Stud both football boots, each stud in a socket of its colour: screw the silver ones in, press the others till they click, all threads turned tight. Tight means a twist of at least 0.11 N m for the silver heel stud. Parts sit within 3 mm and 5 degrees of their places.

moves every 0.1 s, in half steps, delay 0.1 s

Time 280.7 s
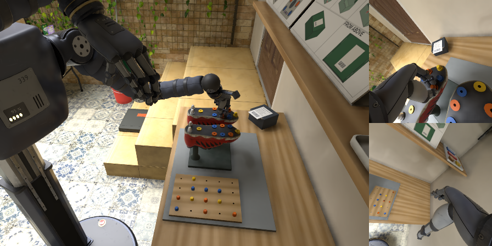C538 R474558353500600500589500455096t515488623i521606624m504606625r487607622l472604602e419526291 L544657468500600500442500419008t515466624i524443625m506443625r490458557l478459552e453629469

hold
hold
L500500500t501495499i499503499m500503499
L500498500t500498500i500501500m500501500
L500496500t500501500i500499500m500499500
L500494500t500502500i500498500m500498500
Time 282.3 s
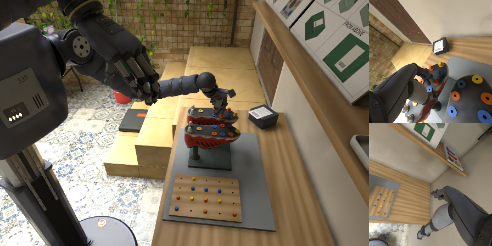C538 R474558353500600500589500455096t515488623i521606624m504606625r487607622l472604602e419526291 L539654466501600500442501419020t515471624i524437625m506435625r490459563l478460557e451629470

L499538499i500496502r500500502l501500501
Li500494503
Lr500501501l501501501
Li501493503r500501501
Li501492503
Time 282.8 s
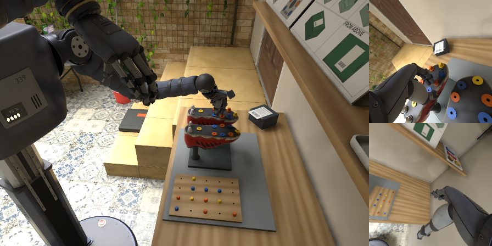C538 R473558352500600500589500455096t515488623i521606624m504606625r487607622l472604602e419526291 L540655466504600501442503418019t515471625i523439624m506435625r490459565l479460559e450630470

L497538497i501491503
L496544499i501490504
L494550500i501490504
L493550499i501489504
L494552497i502489503
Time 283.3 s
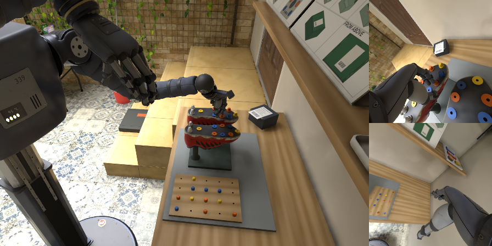C538 R472558352500600500589500455096t515488623i521606624m504606625r487607622l472604602e419526291 L540654466505600501442504419020t515471625i523438625m506435625r490460566l479461560e450630470

L499552499i502489502
L501552501
hold
Li502488503
hold
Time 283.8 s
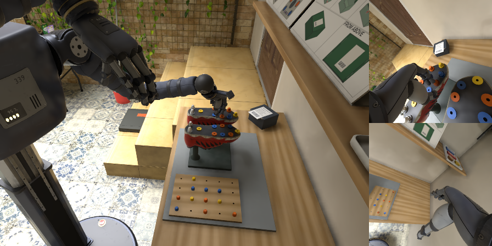C538 R472558352500600500589500455096t515488623i521606624m504606625r487607622l472604602e419526291 L540655466505600502442504418020t515471625i523438624m506435625r490460566l479461560e450630470

Li502486504
L499546499t500502500i502484504m500498500
L499518499i502483504
L499492499i502483503
L501476493497502509500i502485501
L498466476497504503500i500498499
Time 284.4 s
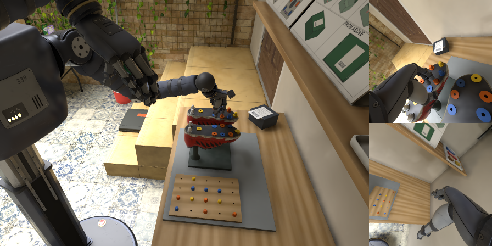C538 R474559352500600500589500455096t515488623i521606624m504606625r487607622l472604602e419526291 L539653465501600501442501419030t515473625i525423628m506433625r490460566l479461560e450630470

L486470445500508500500i499510498
L479478418500512500500i498512498e510506479
L479490404500514500500e508510474
L481504404500516500500
L483516406499516501500i500501500
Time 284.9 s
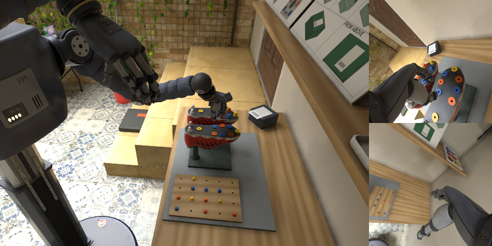C538 R473558352500600500589500455096t515488623i521606624m504606625r487607622l472604602e419526291 L535647447500600501434501425025t515473624i523433625m506433625r490460566l479461560e453630466

L481520407499516501500
L479524407500516500500
L479530407500518500500
L480538408500518500500
L482546413499516501500e491516466
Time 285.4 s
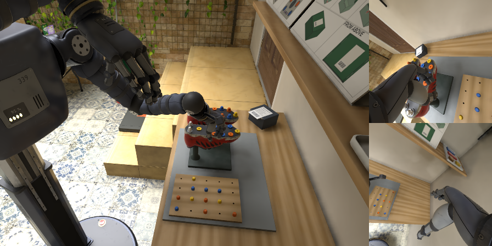C538 R474558353500600500589500455096t515488623i521606624m504606625r487607622l472604602e419526291 L529654421500600501423500436025t515473625i524433626m506433625r490460566l479461560e453636455

L483554420499516501500e490514470
L485560424500516500500
L483566428499518499500
L485570432499518499500
L486576439500516500500
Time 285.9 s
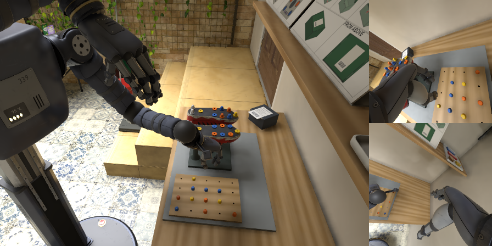C538 R474558353500600500589500455096t515488623i521606624m504606625r487607622l472604602e419526291 L524670400500600500414500450025t515473625i524433626m506433625r490460566l479461560e449640446

L488580446500516500500
L491582458499516499500
L492578468499514499500
L495560482500512500500e496502499
L496540493500508500500
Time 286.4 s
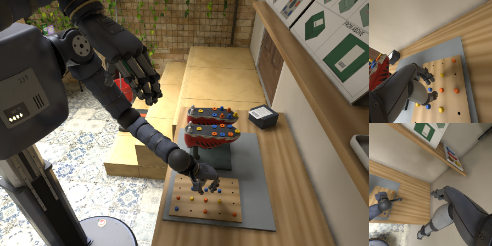C538 R474558353500600500589500455096t515488623i521606624m504606625r487607622l472604602e419526291 L522692387500600501407500462025t515473625i524433626m506433625r490460566l479461560e445643439

L499520499
hold
hold
hold
L501516501497500500500
L504530501t500499500i500501500
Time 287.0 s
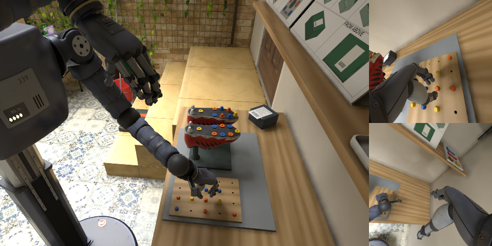C538 R474558353500600500589500455096t515488623i521606624m504606625r487607622l472604602e419526291 L521695387500600500406500465025t515473625i524433626m506433625r490460566l479461560e445643439

L503532503t500495499i500503499m500503499r500500499l500500499
L501524501t500496500i500504500m500504500r500499500l501500500
L499516499t500496500i500505500m500505500r500500501l501500500
L499508499t500497500m500504500r500500501l500500501
Lt500496500i500505500m500505500
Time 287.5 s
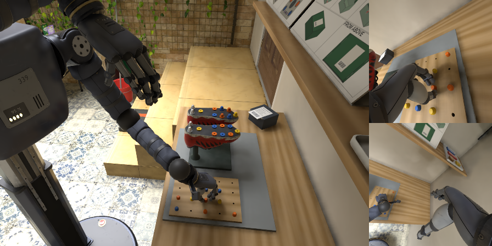C538 R474558353500600500589500455096t515488623i521606624m504606625r487607622l472604602e419526291 L522702387500600499406500465017t515469624i524437625m506437625r490460566l479461560e444643438

Lt500496500i500505500m500505500
Lt500496500i500505500m500505500
Lt500500499m500503500
Lt500495498i500502499m500501499r500500499l500500499
Lt501491497i499502498m500502498r500500497l501500497
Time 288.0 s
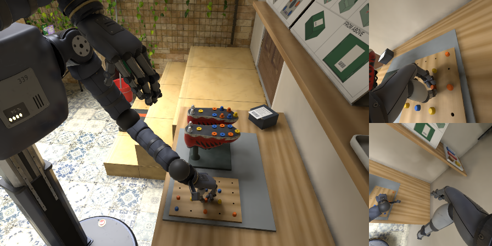C538 R474558353500600500589500455096t515488623i521606624m504606625r487607622l472604602e419526291 L522702387500600499406500465010t515467625i524443626m506443626r490460567l479461560e444643438

Li499502499
Lr500500497l501500497
L500498500m499503499r500500497l501500497
L500492500i499504499r500500497
L501484501500498500500t501494499r500500497l500500498
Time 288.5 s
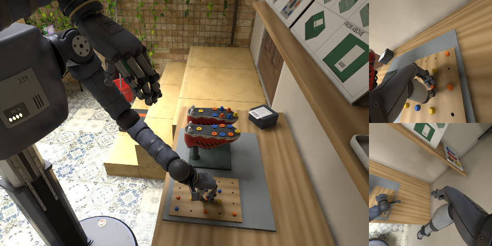C538 R474558353500600500589500455096t515488623i521606624m504606625r487607622l472604602e419526291 L522702387500600499406500465008t515465624i524442626m506442625r490460562l479461556e444644438

L500468506500494500500
L500450511500490500500r500499498l500499498
L503434523500488500500
L505422532500486500500
L508414547500486500500t500493498r499499499l500499499e515490528
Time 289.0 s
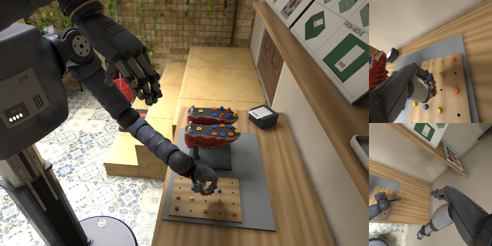C538 R474558353500600500589500455096t515488623i521606624m504606625r487607622l472604602e419526291 L522692390500600499409500459008t515466624i523442626m506443625r490459559l479460553e444643440

L509412556501486501500e519486535
L511414566501486501500
L511420572500486500500
L510426579500486500500
L511432583501486501500
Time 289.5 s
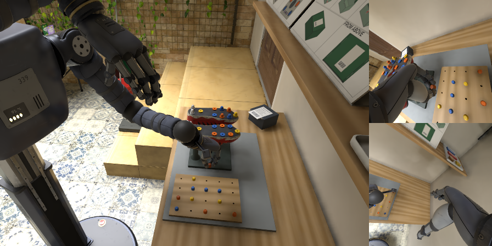C538 R474558353500600500589500455096t515488623i521606624m504606625r487607622l472604602e419526291 L525668406500600499415500447008t515466624i523442626m506443625r490459558l478459552e448640449

L514440589501486501500
L514446595500486500500e508476549
L514454597500486500500e505476552
L514460600500486500500e502476549
L514468603501486501500
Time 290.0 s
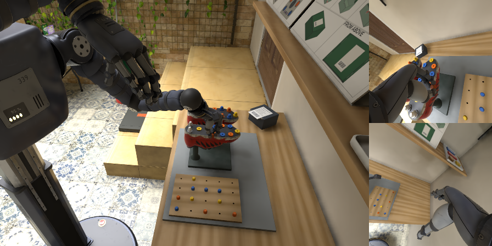C538 R474558353500600500589500455096t515488623i521606624m504606625r487607622l472604602e419526291 L529652431500600499423500436008t515466624i523442626m506443625r490459558l478459552e450634462

L515474606501486501500
L515482606500486500500
L515486606501484499500
L516492607503484500500
L516498604500486500500e494478535
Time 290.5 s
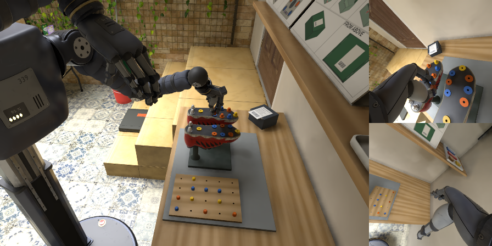C538 R474558353500600500589500455096t515488623i521606624m504606625r487607622l472604602e419526291 L533646460500600499433499426008t515466624i523442626m506443625r490459558l478459552e449629473

L514506595500488500500e492480531
L511512580501488499500
L507518554501490499500
L503518528
L503512511500498500500
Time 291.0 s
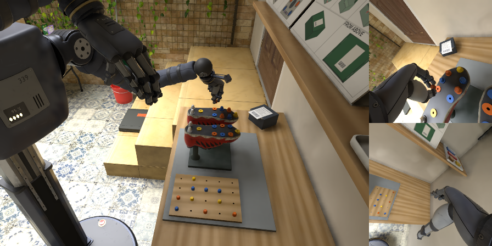C538 R474558353500600500589500455096t515488623i521606624m504606625r487607622l472604602e419526291 L537648483500600499442499419008t515466624i523442626m506443625r490459558l478459552e447625480

L500506503500498500500
hold
hold
hold
L497508497503500500500
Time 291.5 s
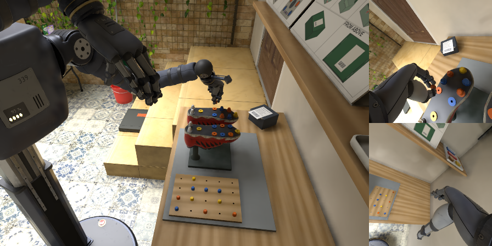C538 R474558353500600500589500455096t515488623i521606624m504606625r487607622l472604602e419526291 L538650484500600499443499418008t515466624i523442626m506443625r490459558l478459552e447625480

L494518494
L494526494
L499528499
L500524500
L500516500
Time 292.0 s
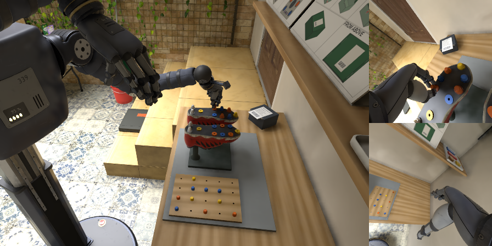C538 R474558353500600500589500455096t515488623i521606624m504606625r487607622l472604602e419526291 L537656484500600500443500418008t515466624i523442626m506443625r490459558l478459552e445627479

L500508500
hold
hold
Lt500497499i500502499m500501499
L500498500t500501500i500501500m500501500
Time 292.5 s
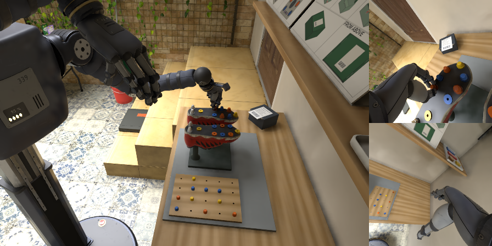C538 R474558353500600500589500455096t515488623i521606624m504606625r487607622l472604602e419526291 L537657484500600500443500418008t515465624i523442626m506443625r490459558l478459552e445627478

Lt500502500i500498500m500499500
L500494500t500503500i500497500m500497500
L499488499t500503500i500496500m500496500
L499482499t500503500i500494500m500494500r500500502l500500502
L491480494i500496500r500500503
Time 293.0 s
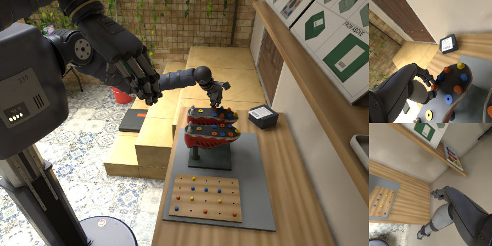C538 R474558353500600500589500455096t515488623i521606624m504606625r487607622l472604602e419526291 L537655484500600500443500418016t514469624i524439626m506439625r490459558l478459552e445627478

L483484492r500500504l501503503
L480494489r500500504l501502503
L481504490m501500500l501501503
L489512495r500500502
L497520497r500500502l500500502
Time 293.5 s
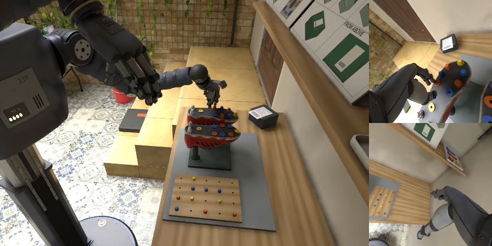C538 R474558353500600500589500455096t515488623i521606624m504606625r487607622l472604602e419526291 L533653482500600500443500418020t514471624i524435626m506436625r490459563l479461557e443628479

L500530500
L499540499500500503500r500501501l500500502
L497542497r500501501
Li501497501
hold
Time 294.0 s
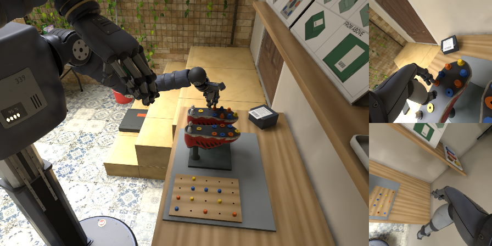C538 R472558352500600500589500455096t515488623i521606624m504606625r487607622l472604602e419526291 L533655482504600502443504418020t514471624i523437624m507436625r490460566l478461560e441629478

Li501497502
L497534497t501502500i501494502m500498500e499500501
L497512497i501492503
L497488494i501492503
L500474486497502506500t500501500i500493502
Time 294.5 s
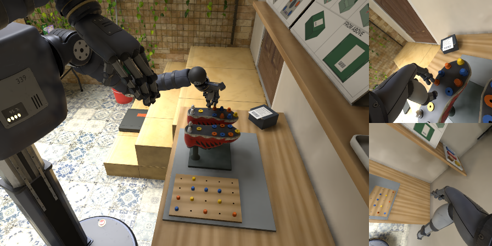C538 R473558352500600500589500455096t515488623i521606624m504606625r487607622l472604602e419526291 L532654481502600501443502418024t515472624i524434625m507434625r490460566l478461560e441628479

L500464472499504501500i500499500
L493466444499508501500i499503499
L489470420499512501500
L488480403500514500500i500503499
L490492393500516500500e519510471
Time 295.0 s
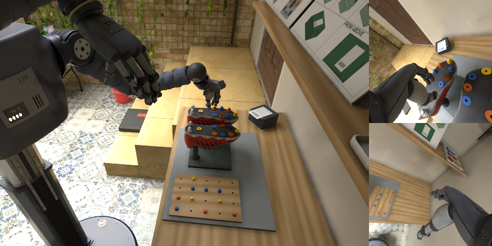C538 R473558353500600500589500455096t515488623i521606624m504606625r487607622l472604602e419526291 L531646467500600500437500422025t515473624i523432626m507434625r490460566l478461560e445628477

L491500391500518500500
L490506393499518501500
L488512391499516501500
L488518391500516500500
L488528394500518500500
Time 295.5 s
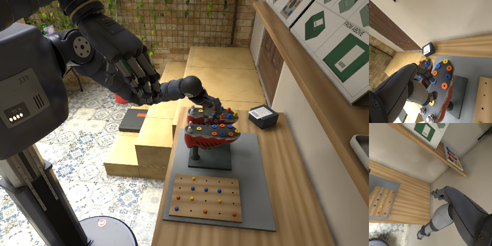C538 R474558353500600500589500455096t515488623i521606624m504606625r487607622l472604602e419526291 L527648438500600501426500433025t515473624i524433625m507434625r490460566l478461560e450632466

L490540398499518501500e504518456
L491556405499518501500e497518460
L490568415499518499500e488520463
L490578427499516499500e481520471
L492588436500516500500
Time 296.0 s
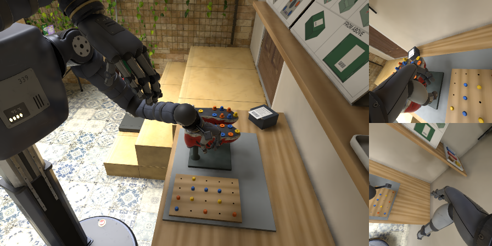C538 R474558353500600500589500455096t515488623i521606624m504606625r487607622l472604602e419526291 L524662412500600501416500446025t515473624i524433625m507434625r490460566l478461560e450638454

L493596449500518500500
L495600462497518500500
L498596476499516499500
L498586484499514499500
L497564494500512500500
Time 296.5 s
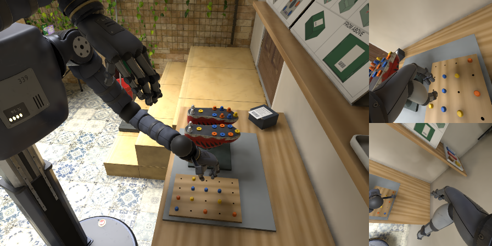C538 R474558353500600500589500455096t515488623i521606624m504606625r487607622l472604602e419526291 L523688400500600501408500460025t515473624i524433625m507434625r490460566l478461560e444642449

L499542499500508500500
L500520500
L500508500
hold
hold
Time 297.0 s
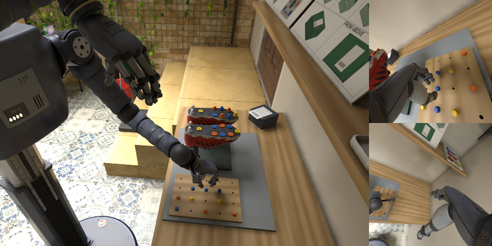C538 R474558353500600500589500455096t515488623i521606624m504606625r487607622l472604602e419526291 L523696400500600501406500465025t515473624i524433625m507434625r490460566l478461560e442643448

hold
L501512501e503498506
L501524501499502499500t500498500i500502500m500502500
L501528501t500496499l500500499
L500526500t500497500i500502500m500503500l501500500
L500516500t500496500i500504500m500505500
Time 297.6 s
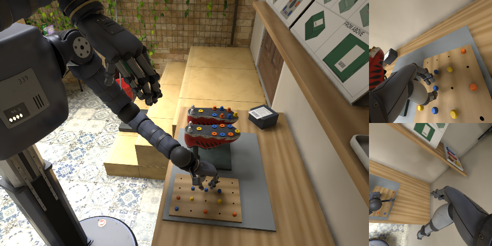C538 R474558353500600500589500455096t515488623i521606624m504606625r487607622l472604602e419526291 L523700400500600500406500466021t515471624i524435625m507435625r490460566l478461560e442643449

L499506499i500504500
Lt500496500i500505500m500505500
L500500500t500496500i500505500m500505500
Li500505500m500505500
Lt500501500i500505500m499500500
